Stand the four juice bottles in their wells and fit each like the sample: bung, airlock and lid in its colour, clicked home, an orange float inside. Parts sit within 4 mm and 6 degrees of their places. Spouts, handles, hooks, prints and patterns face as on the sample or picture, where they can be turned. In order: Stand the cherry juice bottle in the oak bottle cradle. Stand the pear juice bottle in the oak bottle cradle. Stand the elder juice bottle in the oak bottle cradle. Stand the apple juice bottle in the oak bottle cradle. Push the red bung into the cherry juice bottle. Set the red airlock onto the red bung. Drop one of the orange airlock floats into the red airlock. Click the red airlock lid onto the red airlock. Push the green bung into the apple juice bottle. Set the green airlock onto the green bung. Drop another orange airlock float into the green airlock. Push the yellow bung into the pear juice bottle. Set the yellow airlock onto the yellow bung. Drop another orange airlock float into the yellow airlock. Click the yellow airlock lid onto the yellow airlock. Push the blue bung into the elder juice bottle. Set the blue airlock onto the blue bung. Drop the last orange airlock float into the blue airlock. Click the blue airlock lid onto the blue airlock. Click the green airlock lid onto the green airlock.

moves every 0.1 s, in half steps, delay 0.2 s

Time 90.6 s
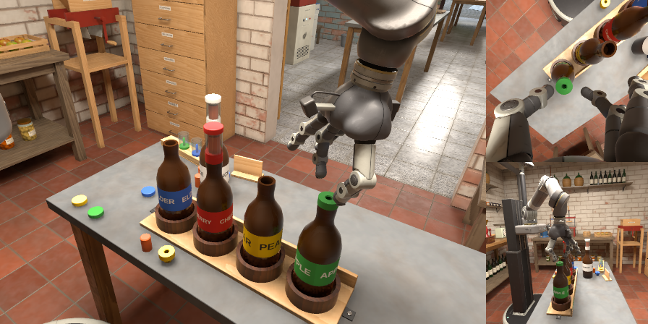C531 R539582372486599502475494597050t500463675i530613666m500537678r470612667e459477388

R461496595t500499500i500503497
R458502599i500503497r500502498
R460506598r500504497
R461512599
R463514598r500502498
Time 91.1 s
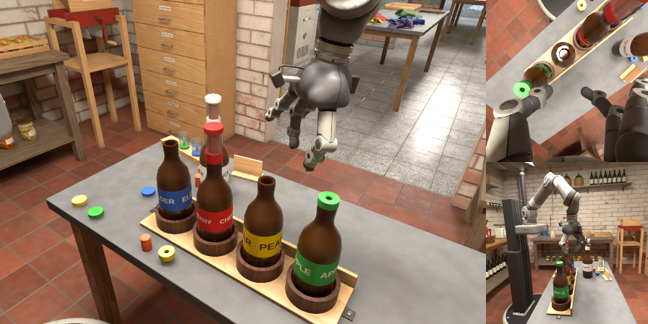C531 R528580397485599502475494597053t500461675i530621660m500537678r470622660e451469401

R463516598i500504496e473500550
R463518598e472504551
R463520598502502499500e474504547
R463522595501504497500i500503498
R462522594501504497500
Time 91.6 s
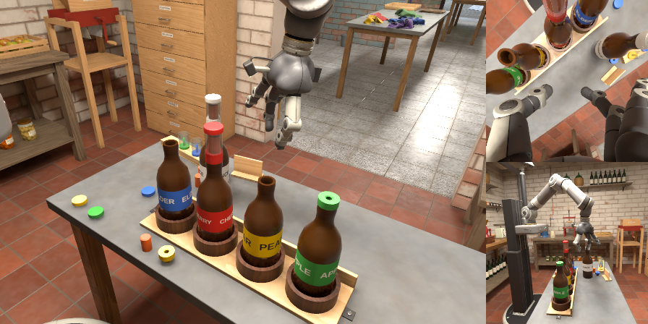C531 R518584424486599502475494597053t500461675i530622659m500537678r470625657e443467414

R462522596502504496500
R461524595502504496500
R458528594502506496500
R457530593501506497500e467518547
R456530591501506497500e467520547
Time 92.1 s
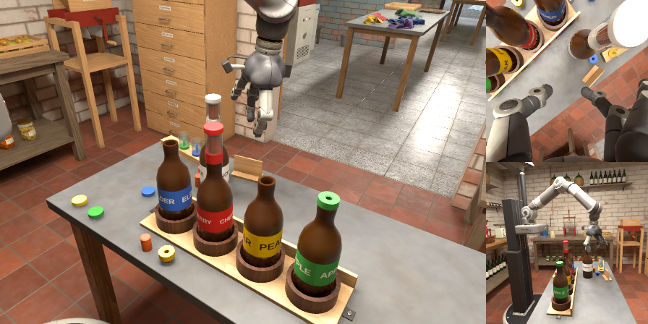C531 R507591451489599503480494598053t500461675i530624657m500537678r470625657e435469426

R456530591502506496500e467520544
R453532588502504496500
R449534585502504496500
R447536585501506494500
R444536582501506494500
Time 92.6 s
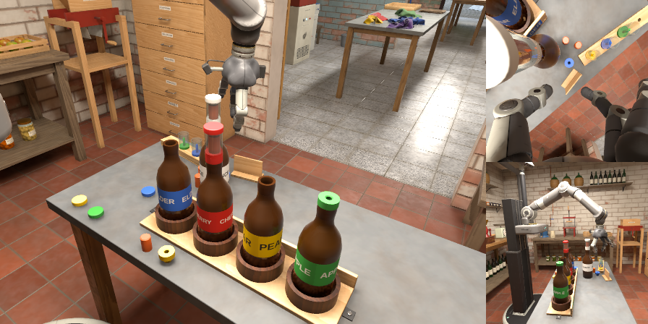C531 R495600476492600504485494599053t500461675i530625657m500537678r470625657e426475439

R440538579502506496500
R437540575502506496500e455528540
R434540570502504496500e449528539
R428540569502504496500
R426542565501506494500
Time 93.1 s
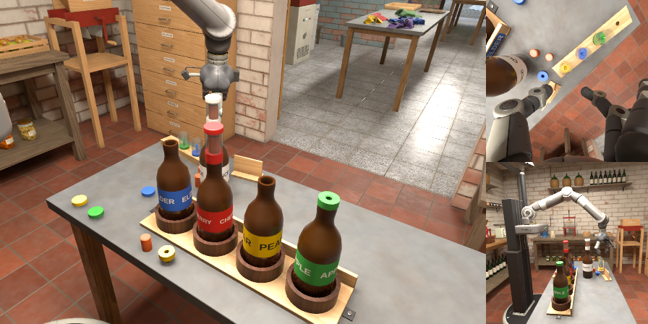C531 R479610498496600505491494599053t500461675i530625657m500537678r470625657e416482450

R425542561
R424542555501504497500
R431538545
R443532534
R461524522
